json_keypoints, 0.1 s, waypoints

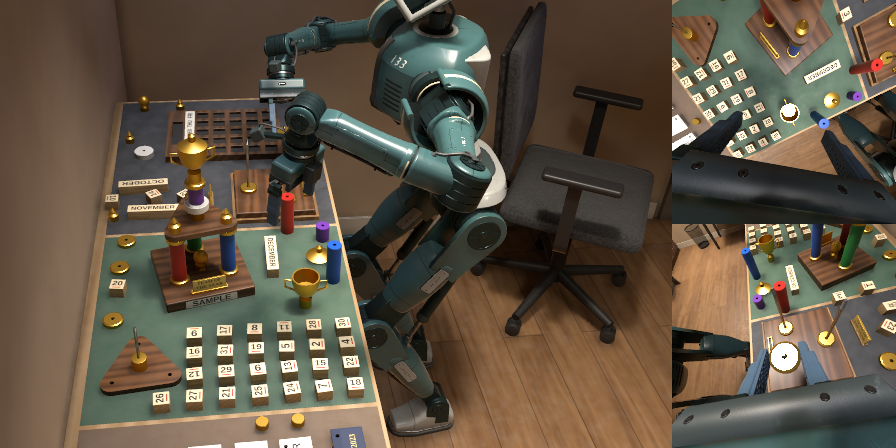R 364 -57 166, 0 71 -71, 100 -1 0, 40. L 393 407 276, 11 -9 -99, -65 -76 0, 110. Base. Camera 525 1690 1202, -14 -79 -60, -99 14 4
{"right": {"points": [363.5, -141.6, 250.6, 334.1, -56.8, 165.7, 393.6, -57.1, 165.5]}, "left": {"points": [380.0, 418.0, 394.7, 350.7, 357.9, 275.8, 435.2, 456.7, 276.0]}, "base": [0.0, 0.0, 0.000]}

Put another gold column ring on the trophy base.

{"right": {"points": [363.5, -141.6, 190.6, 339.0, -56.8, 105.7, 388.6, -57.1, 105.5]}, "left": {"points": [380.2, 417.3, 394.8, 350.5, 357.4, 275.9, 435.3, 456.0, 276.1]}, "base": [0.4, -0.3, 0.000]}
